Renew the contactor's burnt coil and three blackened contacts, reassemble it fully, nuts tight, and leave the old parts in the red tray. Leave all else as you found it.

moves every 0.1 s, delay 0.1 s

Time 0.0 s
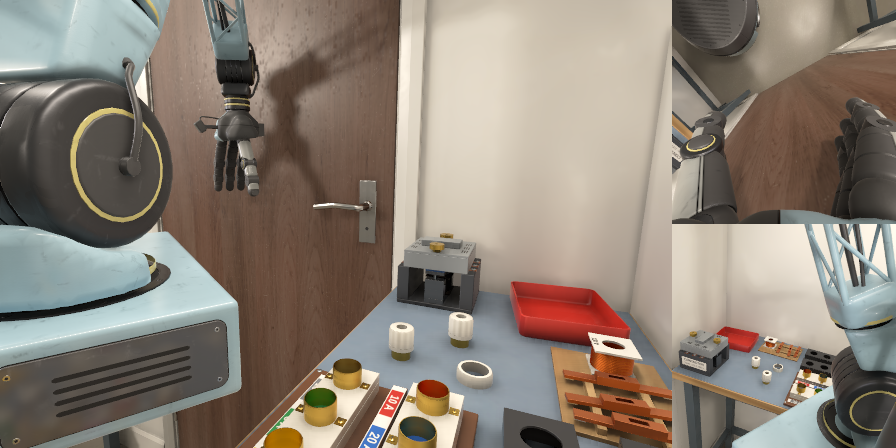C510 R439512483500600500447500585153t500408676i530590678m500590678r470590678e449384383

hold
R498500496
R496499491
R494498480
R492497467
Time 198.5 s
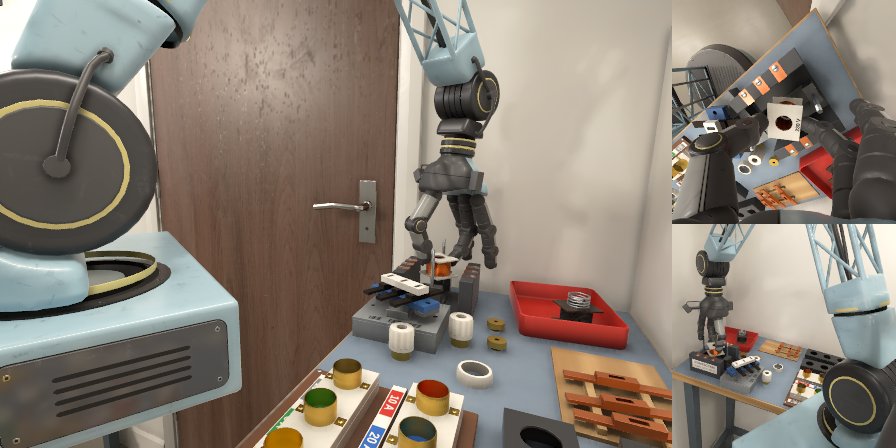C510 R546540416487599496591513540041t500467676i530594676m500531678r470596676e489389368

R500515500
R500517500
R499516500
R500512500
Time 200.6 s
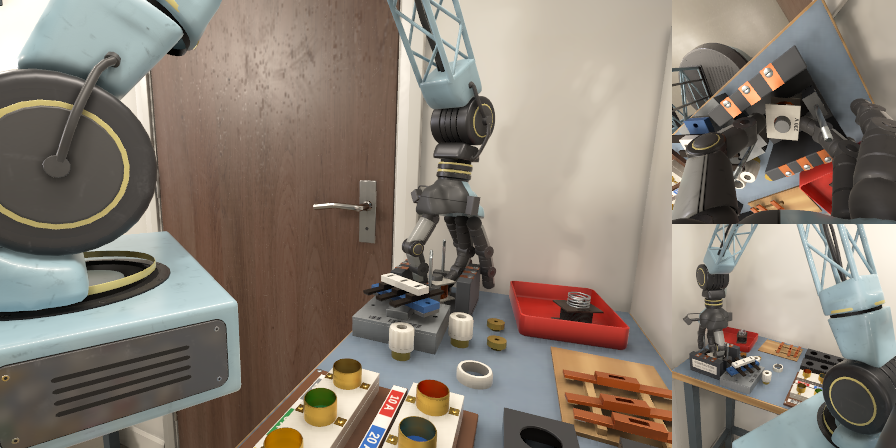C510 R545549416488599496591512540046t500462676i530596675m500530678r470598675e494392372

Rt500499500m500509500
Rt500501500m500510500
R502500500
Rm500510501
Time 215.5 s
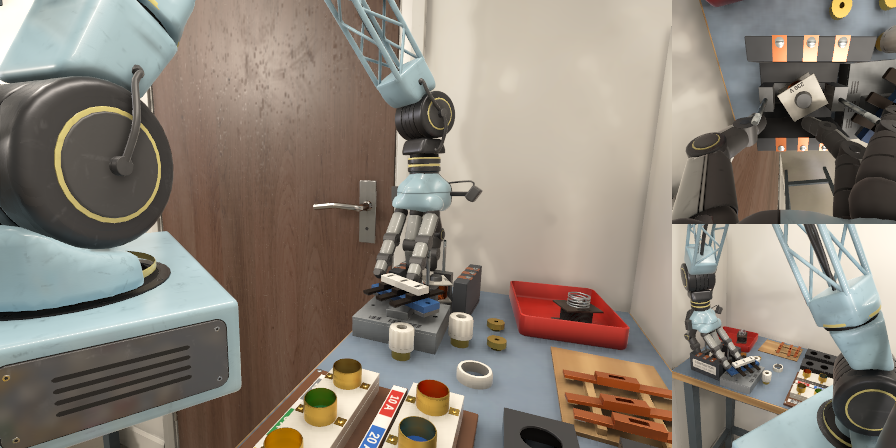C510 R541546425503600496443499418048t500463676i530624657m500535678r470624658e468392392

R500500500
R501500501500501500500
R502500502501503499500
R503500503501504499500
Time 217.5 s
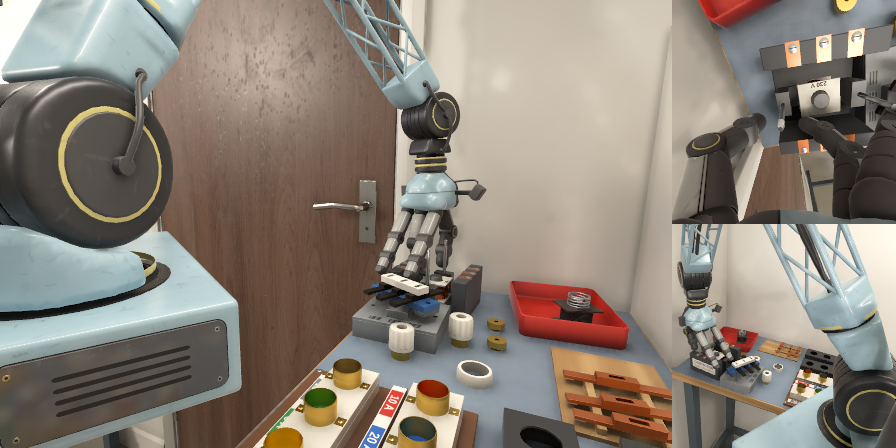C510 R547546430507600498430503429044t500463676i530624657m500531678r470624658e468394396

R500492500m500502501
R500484500m500503501
R500476499
R500473500m500502500
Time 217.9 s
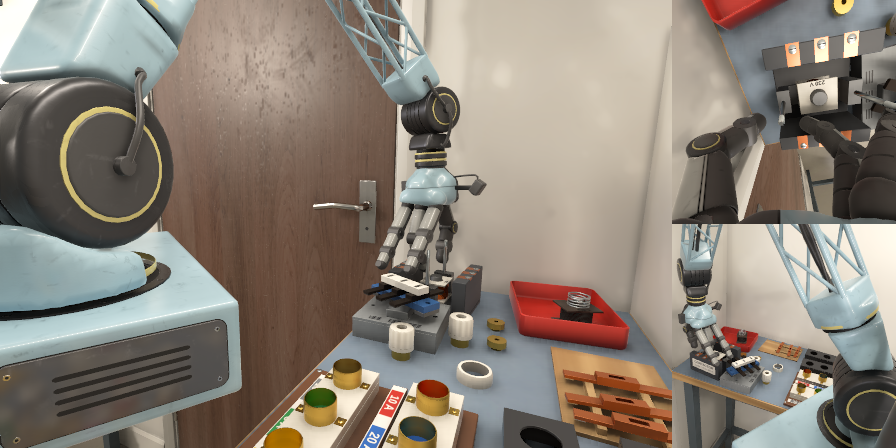C510 R547540430507600498430503429047t500463676i530624657m500533678r470624658e465392393

R500479500
R500488500
R500495500
hold
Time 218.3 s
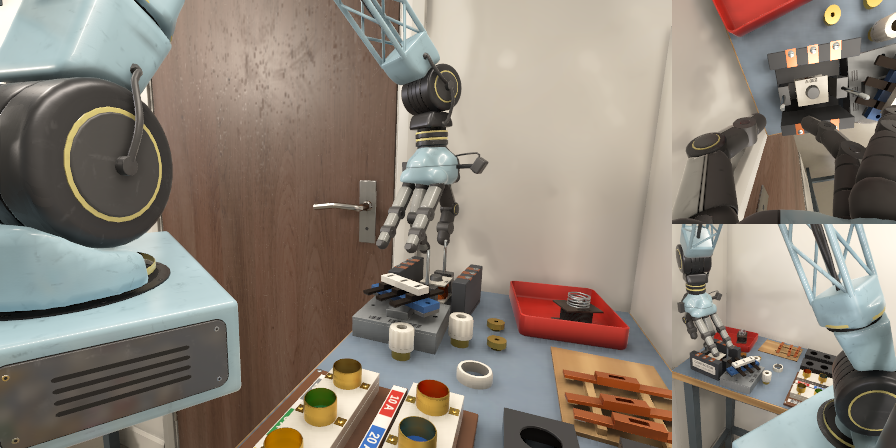C510 R547533430507600498430503429048t500463676i530624657m500534678r470624658e463390390

hold
hold
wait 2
R501495499500501500500
R504490496t500502500m500498500
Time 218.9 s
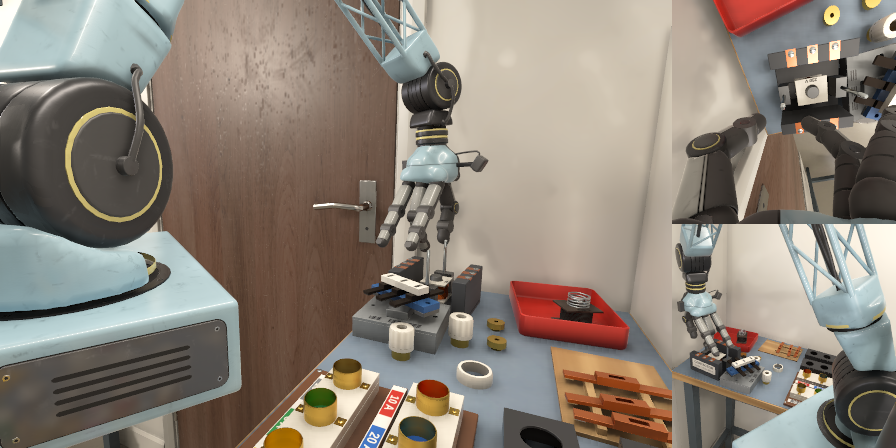C510 R547533430507600498429503429048t500463676i530624657m500534678r470624658e463389390

R514489488500503501500t500501500
R526493480500505501500t500504499i500499501m500493498r500499501
R538497471500508502500t500501500i500500499m500498500r500501499
R543500465500509502500m500499500
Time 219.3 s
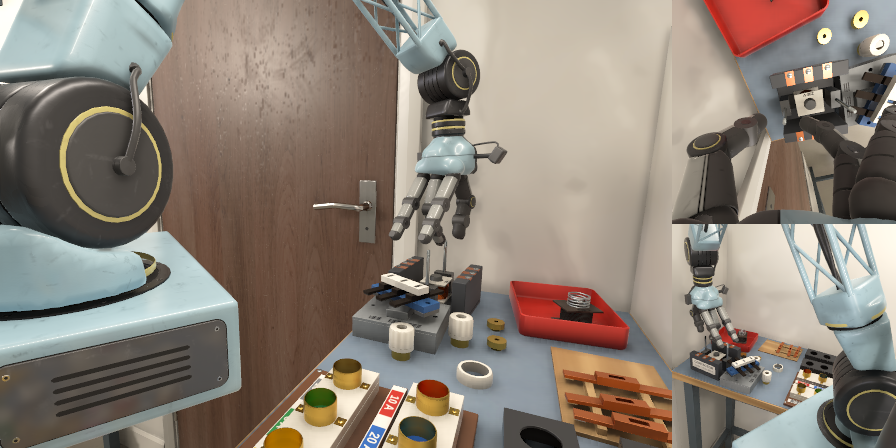C510 R557529422505600497424502435041t500466675i530624658m500530677r470624658e468390389

R547504463501510502500t500503500i500499500m500496500r500499500
R547509462501510502500t500501500i500503497m500500501r500501499
R546514464501510502500t500501500m500498500
R543517466501509501500t500501500i500505496m500502500r500505496
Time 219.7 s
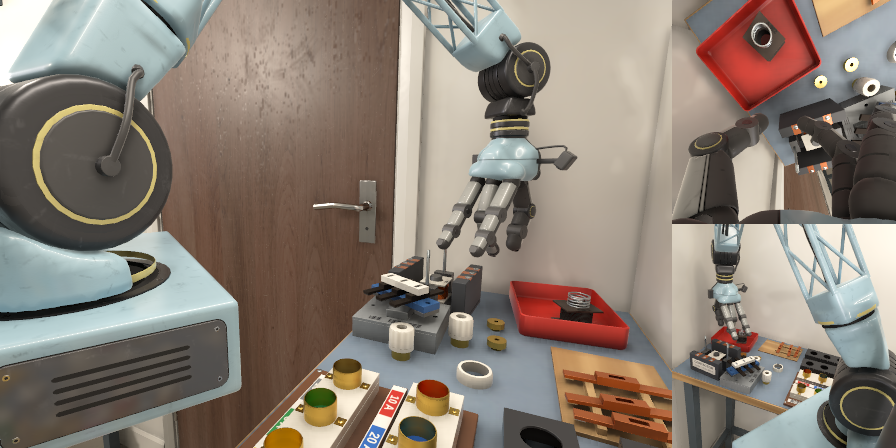C510 R576533406501600498415500447040t500467676i530619662m500529678r470621660e483396390

R538517470500508501500i500505496
R532515473500507501500i500505496r500502498
R525512479500506500500
R520509484501504500500
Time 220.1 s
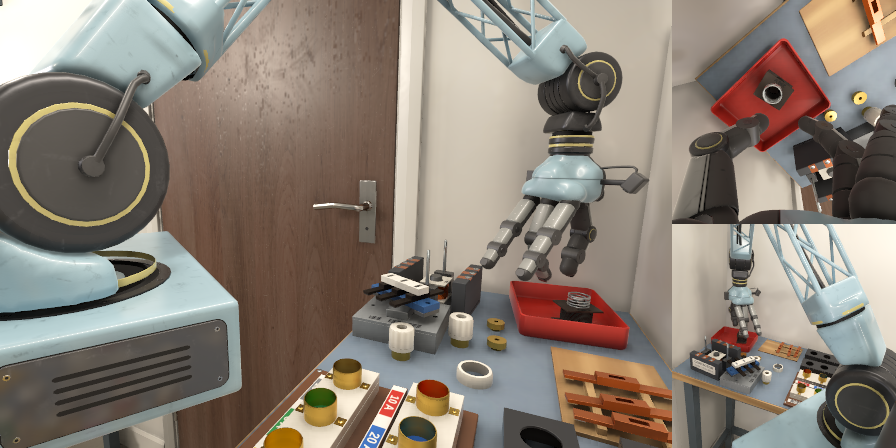C510 R591539394499600499410498456040t500467676i530624658m500530678r470624657e497403391

R513506490501503500500
R508504494i500502498
R503501497
R501500499
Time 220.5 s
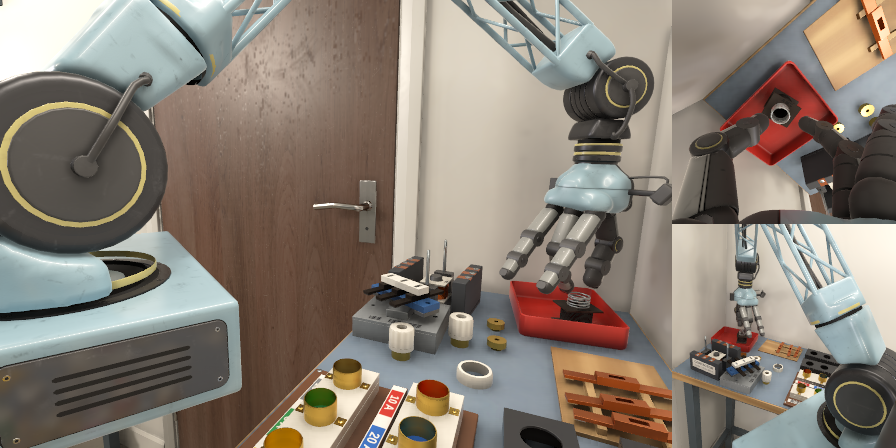C510 R595541391498600499409498458040t500467676i530623659m500530678r470624657e501406390

hold
hold
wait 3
R500503501
R501507503
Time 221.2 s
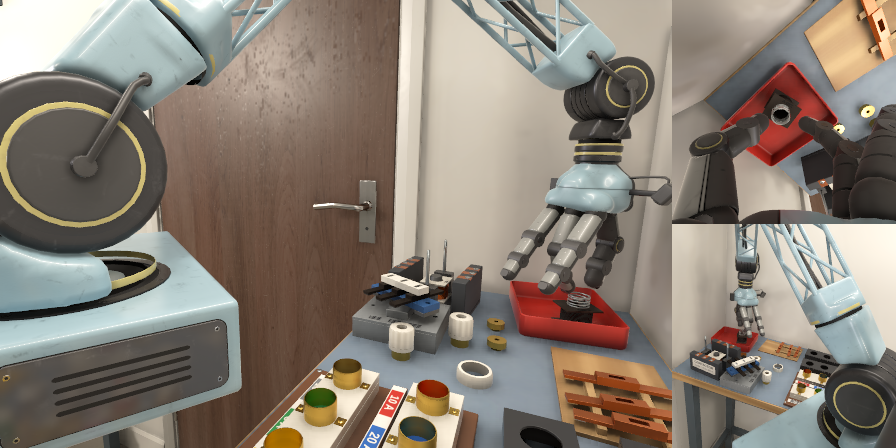C510 R595542391499600499409498458040t500467676i530623659m500530678r470624657e501406390

R501511503
R501512502
R501510500
R500506500
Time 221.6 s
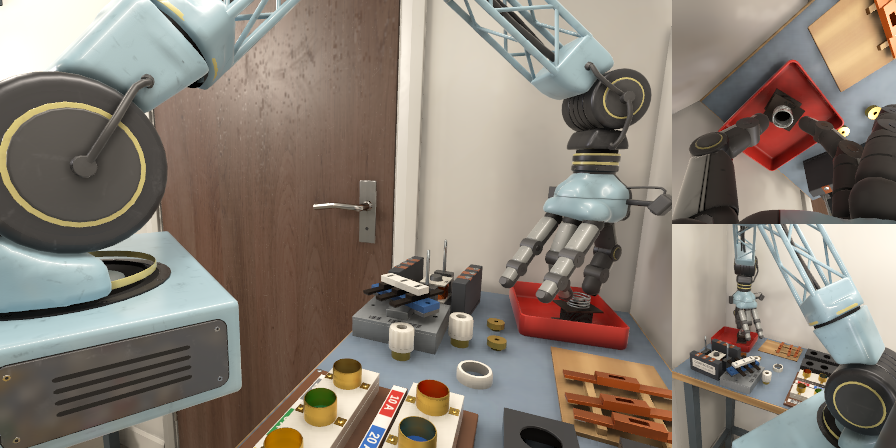C510 R595546392499600499409498458040t500467676i530623659m500530678r470624657e503408392

R500503500
hold
Rt500501500i500502498m500499500
Rt500504500m500495500
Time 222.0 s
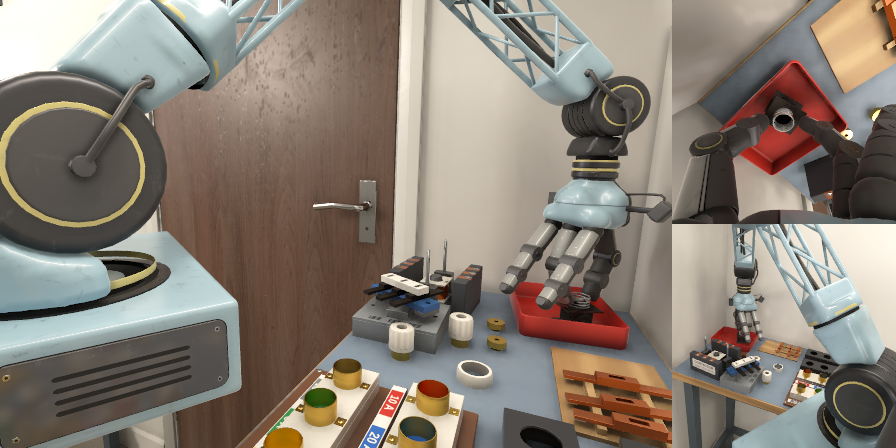C510 R595547392499600499409498458040t500468676i530623659m500530678r470624657e503409392

hold
Rt500504500m500495500
Rt500504500m500495500
Rt500504500m500495500
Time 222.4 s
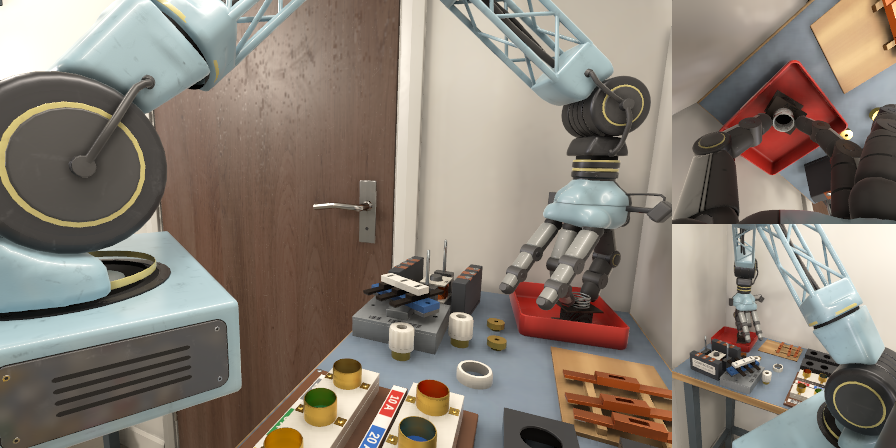C510 R595547392499600499409498458028t500472676i530622660m500524678r470624657e503409392

Rt500504500m500495500
Rt500501500i500502498m500497499r500499501
Rt500504498i500499501m500493497r500494505
Ri500495504r500493506
Rt500506499i500493505m500492498r500492506
Ri500493505r500492506
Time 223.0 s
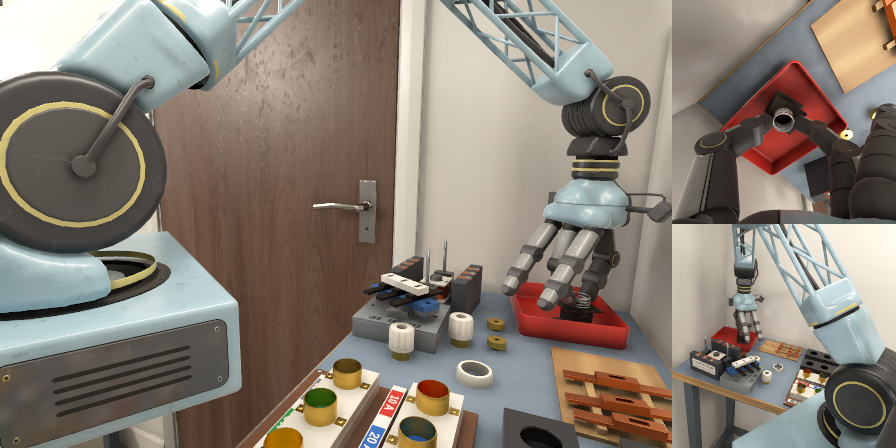C510 R595547392499600499409498458027t500473675i530615665m500523678r470617663e503409392

Rt500505499i500492505r500492506
Ri500492505r500492505
Ri500492505r500492505
Ri500492505r500493504
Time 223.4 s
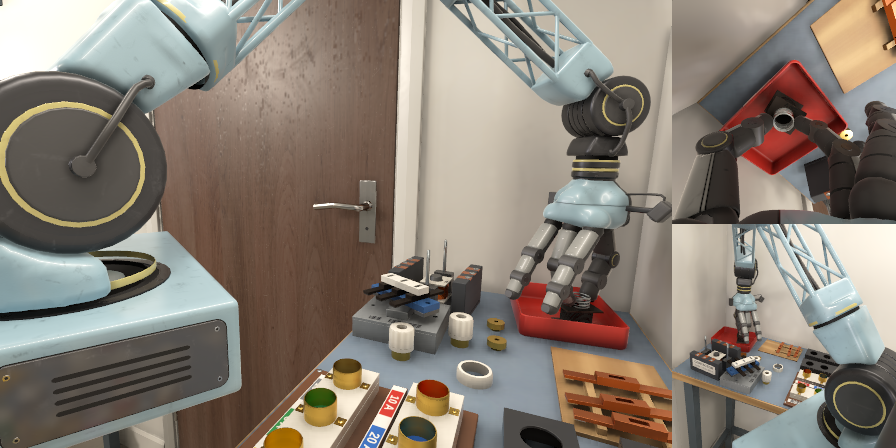C510 R595547392499600499409498458026t500474676i530607670m500523678r470608669e503409392

R500499500i500493504r500492504
R500498500
R499495500
R498492500499499500500
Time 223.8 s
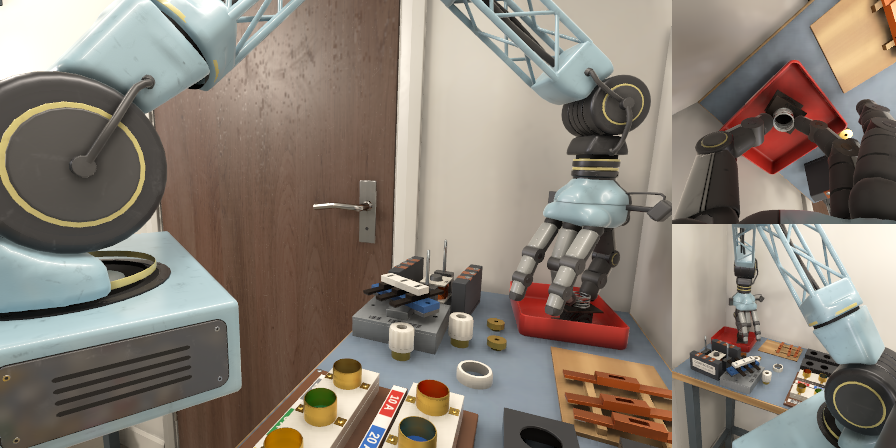C510 R595546392499600499409498458026t500474676i530601673m500523678r470601673e503408392

R491487504499493500500
R482483509500485500500
R469483514500475500500
R460485518500467500500
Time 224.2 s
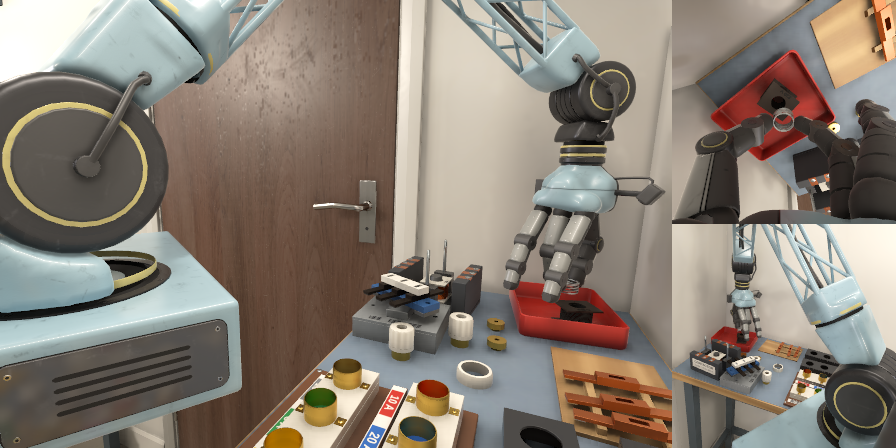C510 R588540396499600499420498440026t500474676i530601673m500523678r470600673e495402389

R455487521500464501500
R454486521500463501500
R455486520500463500500
R456487520500464500500
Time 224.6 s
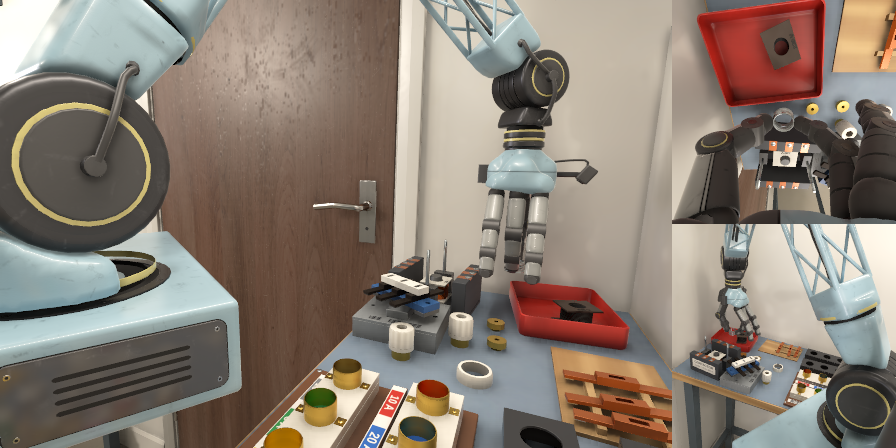C510 R566534406500600498470498405026t500474676i530601673m500523678r470600673e482391381

R461489518500468501500
R467491515500473501500
R474494512500479501500
R480496509500484501500
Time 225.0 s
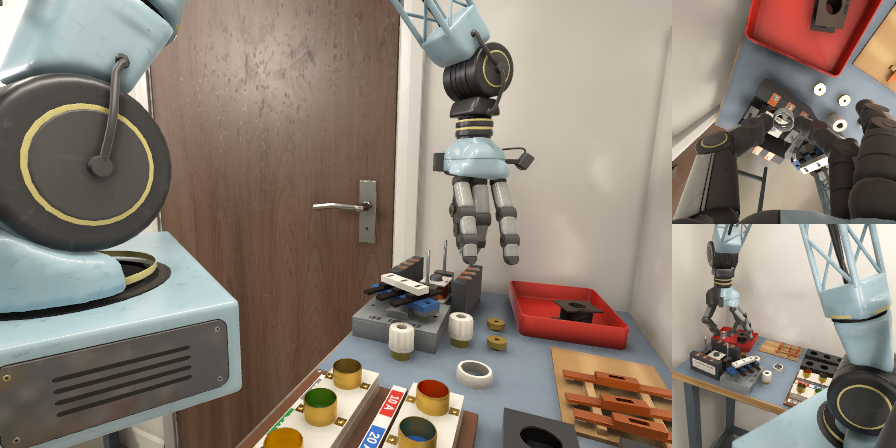C510 R552530412501600498507498400026t500474676i530601673m500523678r470600673e473386375

R487499506500489500500
R492501504500493500500
R491506504500493501500
R489513505500491501500
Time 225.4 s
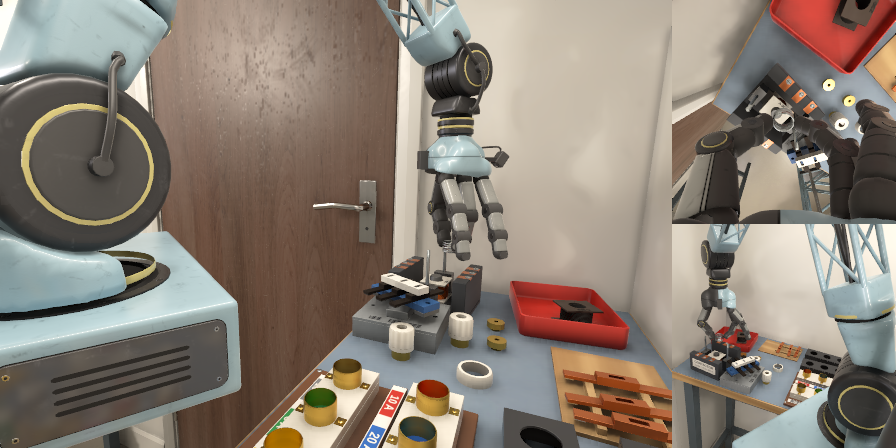C510 R548532414500600498520498402026t500474676i530601673m500523678r470600673e472385374

R489519505500491500500
R491521504500493500500
R495517502500496500500
R498511501
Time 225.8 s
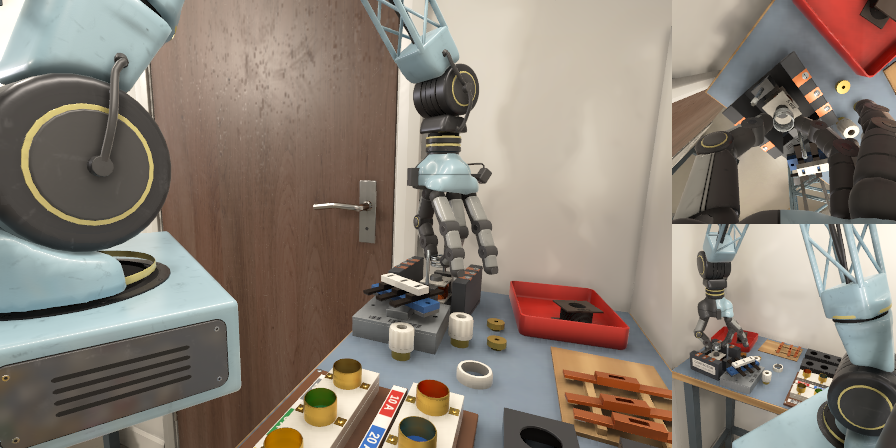C510 R545540415501600498529498404026t500474676i530601673m500523678r470600673e474387378

R499505500
hold
hold
hold
hold
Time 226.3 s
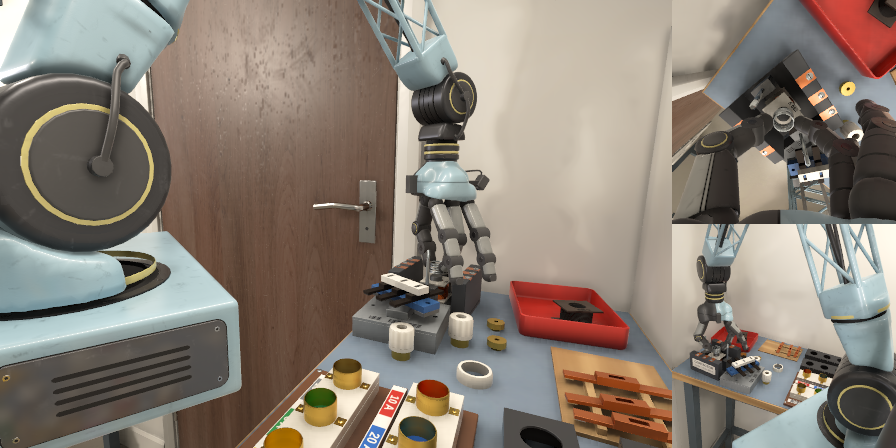C510 R545541415501600498529498404026t500474676i530601673m500523678r470600673e474387378

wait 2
R499503499500499500500
R499506499
R499508500
R499507500
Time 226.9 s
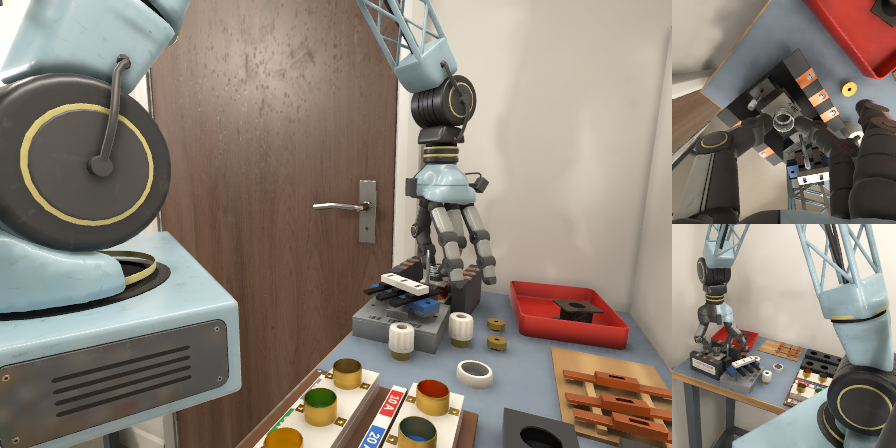C510 R545543415501600498530498405026t500474676i530601673m500523678r470600673e475388379

hold
R500502500
hold
R500500500
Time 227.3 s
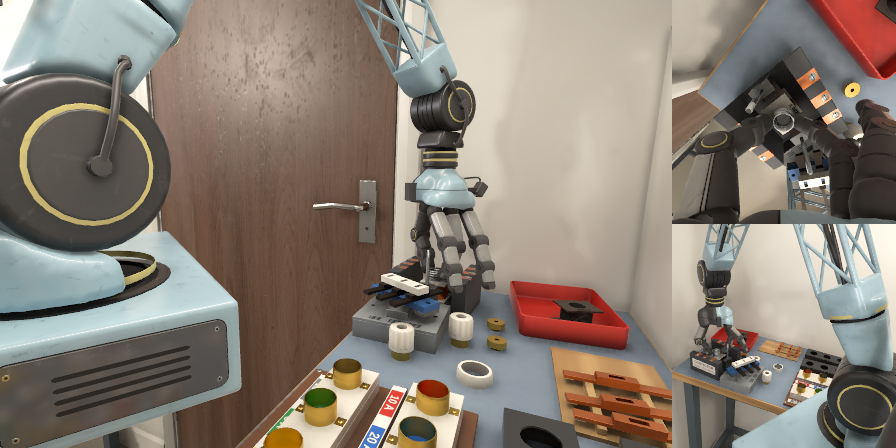C510 R544544415501600498530498405026t500474676i530601673m500523678r470600673e476388380

hold
hold
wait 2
Rt500502500m500496499
Rt500499500m500499500
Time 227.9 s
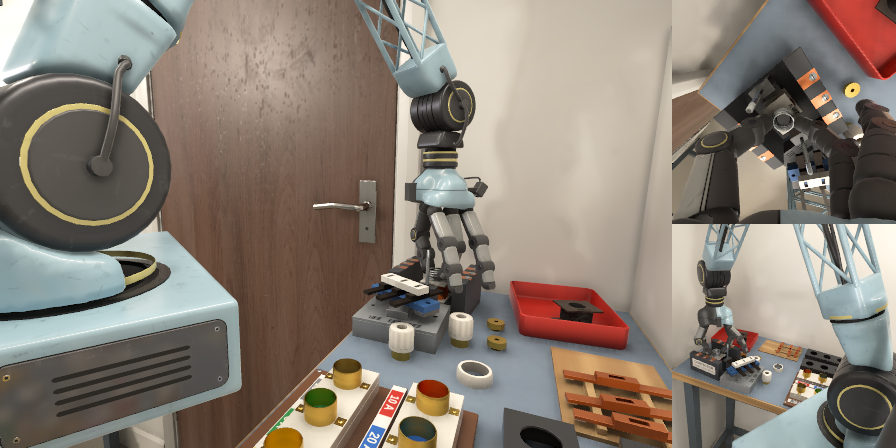C510 R544544415501600498530498405027t500474676i530601673m500523678r470600673e476388380

Rm500501500
hold
Rt500499500m500501500
Rm500501500
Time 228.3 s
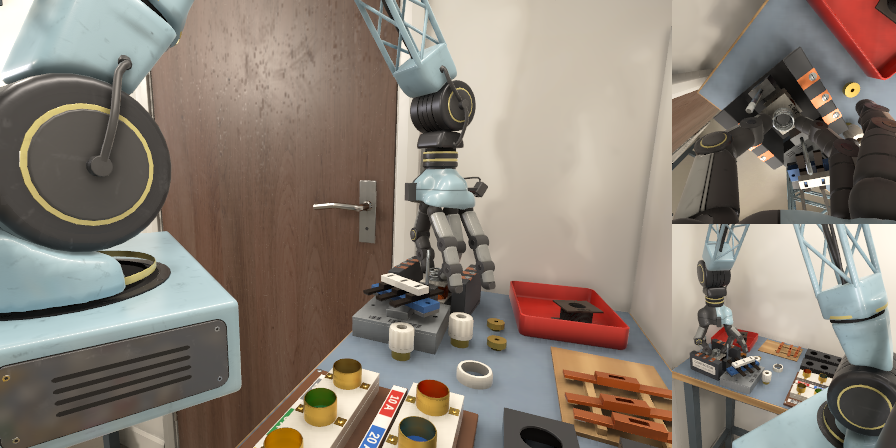C510 R544544415501600498530498405030t500472676i530601673m500525679r470600673e476388380

Rt500495500m500505500
Rt500496500m500504500
Ri500509495m500504500r500509495
Rt500499500i500516490r500516490
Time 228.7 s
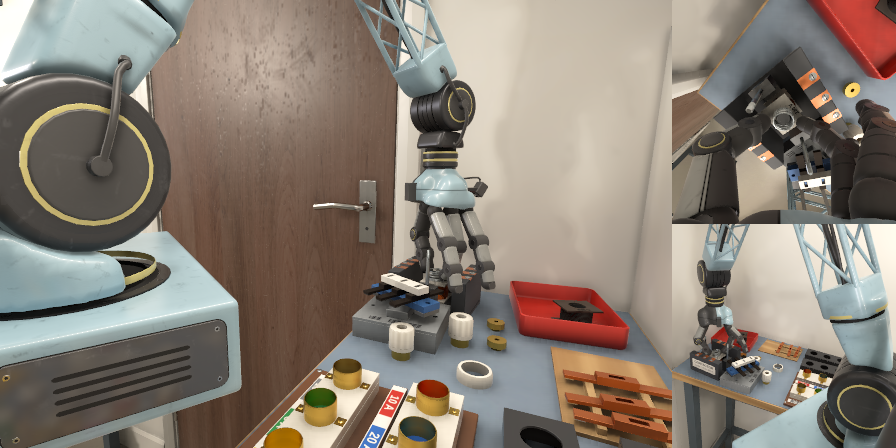C510 R544544415501600498530498405037t500468676i530601673m500528679r470600673e476388380

Ri500516489r500518488
Ri500514489r500515490
Ri500510492r500510493
Rr500505496
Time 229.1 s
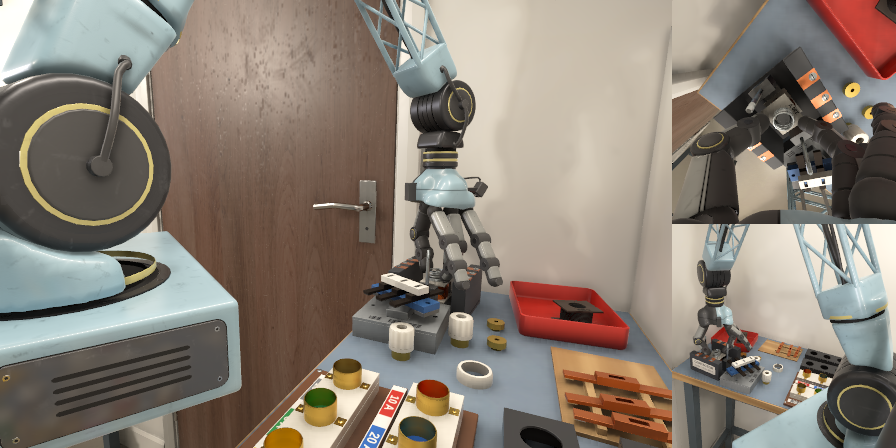C510 R544544415501600498530498405039t500468676i530621660m500530679r470623659e476388380

Rr500502498
R500497500i500501499
R500491500r500503497
R500482499501497500500
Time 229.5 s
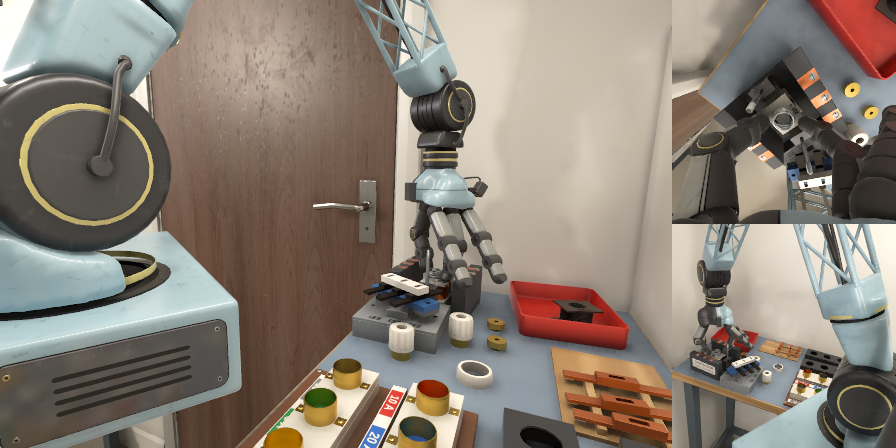C510 R544543415501600498530498405039t500468676i530624657m500530679r470622660e475387379

R498473497501492500500r500504496
R497472494500482500500t500498500m500503500
R494481492499470500500t500494500m500506500
R493490491500463500500t500491500m500509500
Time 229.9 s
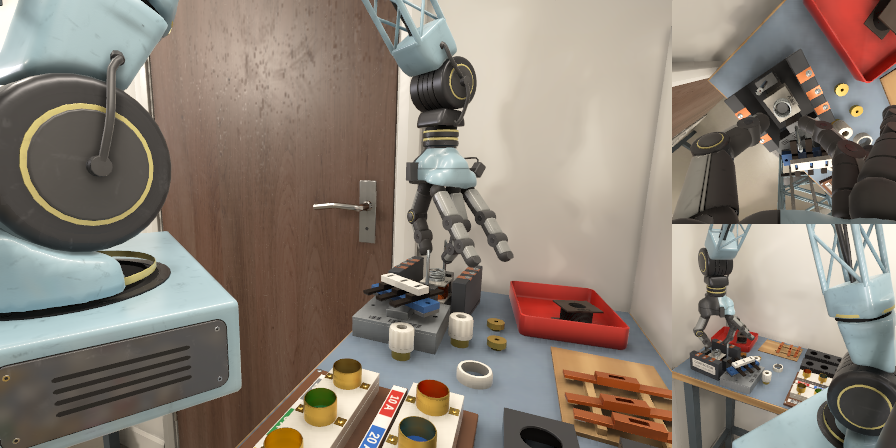C510 R543533414502600499548498412041t500467676i530624657m500531679r470622659e470383370

R492493490500462500500t500489500m500511500
R492493490500461500500t500488499m500511499
R492494490499461501500t500487500m500512500
R493493490500461501500t500487500m500512500
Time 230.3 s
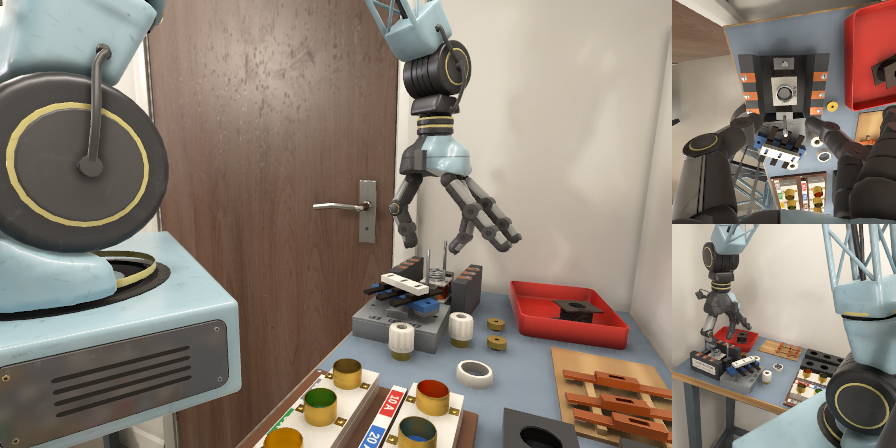C510 R540530410502600500588498453065t500455676i530624657m500543678r470622659e469380362

R493493490500461500500t500487500m500512500
R492493489500461500500t500488500m500511500
R492494490500462500500t500488500m500511500
R493495490500462500500t500488500m500512500
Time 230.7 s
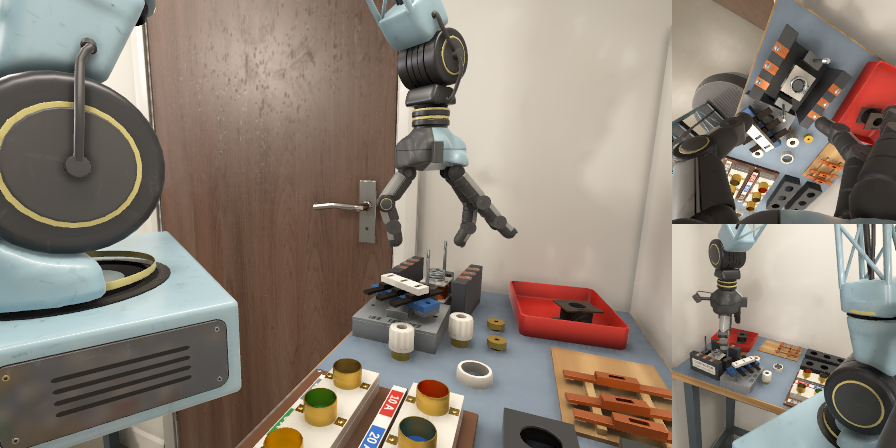C510 R536527405502600501599498516096t500440676i530624657m500559679r470622659e466378355

R492496490499461500500t500487500m500512500
R492497490499461501500t500488499m500511499
R493498490500461501500
R493500490500461500500t500496500
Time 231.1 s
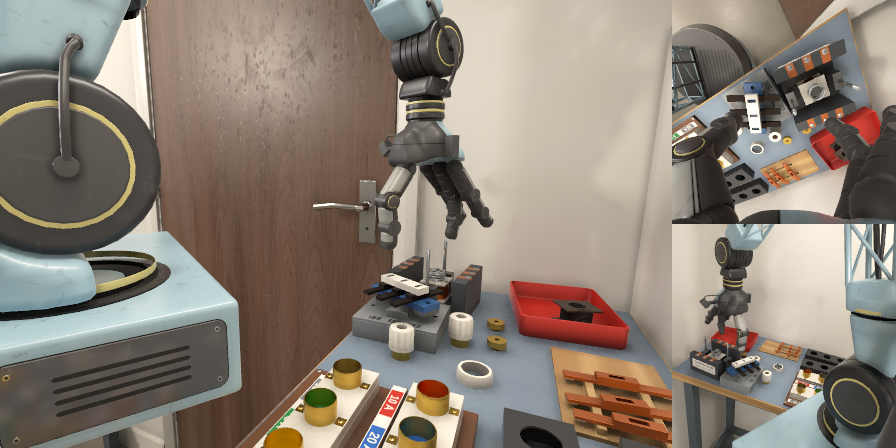C510 R533525401501600502573498568122t500427676i530624657m500572678r470622659e463376350

R492501490500461500500t500498500m500501500
R492503490500462500500
R493505490500462500500
R493507489499461501500
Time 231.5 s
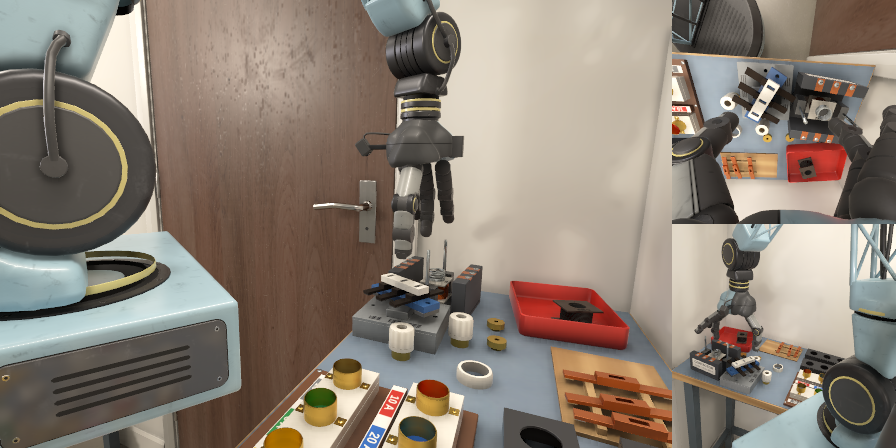C510 R530526397501600502531497595125t500425676i530624657m500573678r470622659e462376347

R492508490499461501500
R493509490500461500500
R492510490500461500500
R493513491500467500500
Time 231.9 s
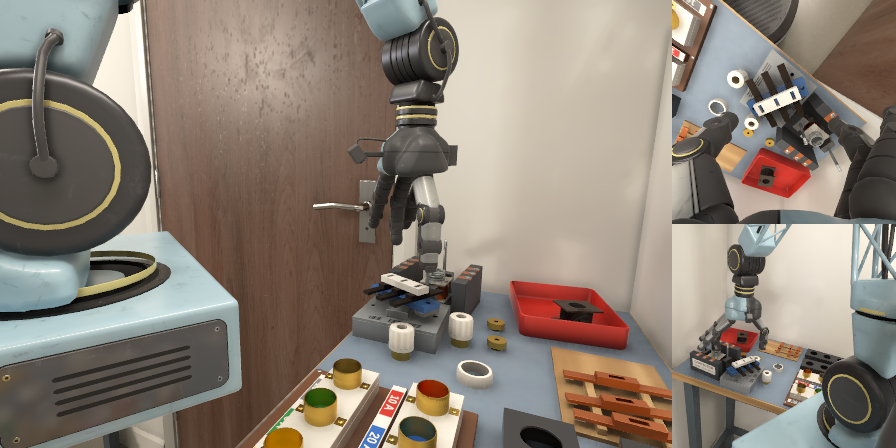C510 R526530392499600502466498594125t500425676i530624657m500573678r470622659e462376346

R495519495500476500500
R498520497500486500500
R500515499
R499508499
